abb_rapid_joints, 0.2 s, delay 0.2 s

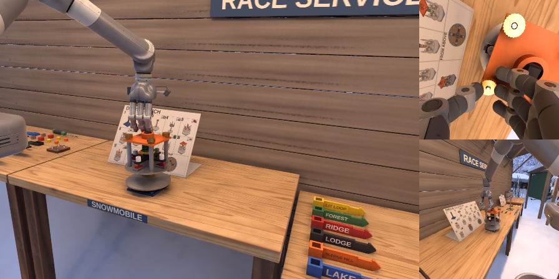R joints -28 48 -53 97 26 68 106, 628 -92 239, 1 0 -100, -97 -26 -1, 15, tips 0 -21 177, 30 18 178, 0 18 178, -30 18 178. Torso joints 874. Base. Camera -290 -714 496, 90 34 -27, 36 -93 5
MoveAbsJ [-27.7,48.2,-52.6,96.9,26.2,67.8,105.6], vmax, fine, tool0;
g_MoveTo 15.1;
Set_thumb [0.0,-20.5,176.5];
Set_index [30.3,18.1,178.2];
Set_middle [0.0,17.9,178.5];
Set_ring [-30.3,17.7,178.2];
Set_torso [873.9];
Set_base [0.0,0.0,0.0];

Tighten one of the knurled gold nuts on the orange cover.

MoveAbsJ [-34.2,57.4,-65.0,96.8,35.4,77.2,149.2], vmax, fine, tool0;
g_MoveTo 13.5;
Set_thumb [0.0,-19.8,176.7];
Set_index [30.3,19.0,178.5];
Set_middle [0.0,17.2,178.1];
Set_ring [-30.3,18.0,178.3];
Set_base [0.1,0.0,0.0];
